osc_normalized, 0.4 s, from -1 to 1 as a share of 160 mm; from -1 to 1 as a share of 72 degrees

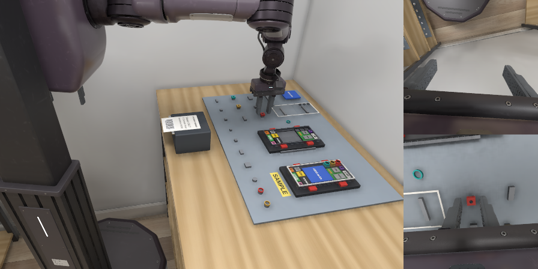R 321 -596 36, 0 0 -100, -29 96 0, 29. L 281 122 51, 0 0 -100, 0 100 0, 110. Base. Camera -590 -437 588, 80 6 -60, 9 -100 2

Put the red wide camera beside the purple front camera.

[-0.002, 0.003, -0.021, 0.001, 0.002, -0.007, 0.77, 0.000, 0.000, 0.000, 0.000, 0.000, 0.000, -1.00, 0.000, 0.000, 0.000]
